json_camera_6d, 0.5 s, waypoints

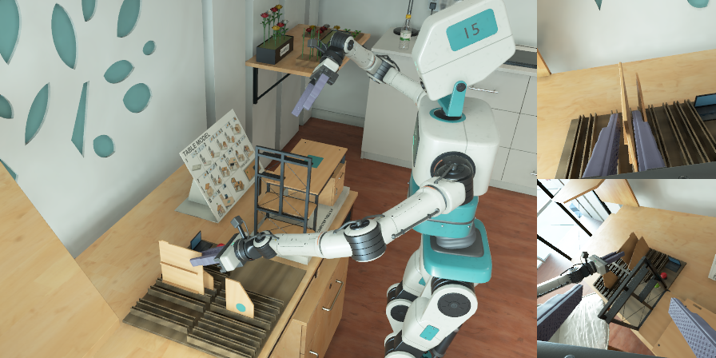R 105 -223 1785, -52 85 -13, -19 3 98, 128. L -210 237 1668, -80 23 55, 40 -47 78, 19. Base. Camera 1248, 2 -85 -52
{"right": {"position": [0.105, -0.223, 1.785], "rotation": [-0.833, -0.533, -0.147, -0.195, 0.035, 0.980], "gripper": 0.128}, "left": {"position": [-0.210, 0.237, 1.668], "rotation": [-0.441, -0.851, -0.286, 0.403, -0.472, 0.784], "gripper": 0.019}, "base": [0.000, 0.000, 0.000]}

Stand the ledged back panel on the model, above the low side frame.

{"right": {"position": [0.105, -0.223, 1.785], "rotation": [-0.833, -0.533, -0.146, -0.195, 0.035, 0.980], "gripper": 0.128}, "left": {"position": [-0.210, 0.238, 1.668], "rotation": [-0.440, -0.851, -0.286, 0.402, -0.472, 0.785], "gripper": 0.000}, "base": [0.000, 0.000, 0.000]}
